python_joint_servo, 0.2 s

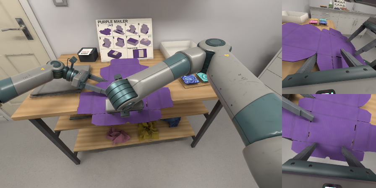R joints 95 15 -96 130 -117 97 -64, 515 0 11, 50 -1 -87, -2 -100 0, 110. L joints 80 40 -86 78 -36 62 -65, 673 85 38, -12 -88 -46, -97 2 23, 99. Torso joints 530. Base. Camera 139 -12 461, 73 -12 -68, -16 -99 0
right.servo_j([1.653, 0.255, -1.676, 2.263, -2.037, 1.687, -1.120])
right.gripper.move(0.110)
left.servo_j([1.398, 0.702, -1.502, 1.359, -0.625, 1.076, -1.129])
left.gripper.move(0.099)
torso.move(0.530)
base.move(0.000, 0.000, 0.000)

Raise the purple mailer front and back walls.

right.servo_j([1.692, 0.235, -1.620, 2.294, -1.943, 1.719, -1.083])
left.servo_j([1.385, 0.749, -1.492, 1.466, -0.682, 0.947, -1.234])
torso.move(0.531)
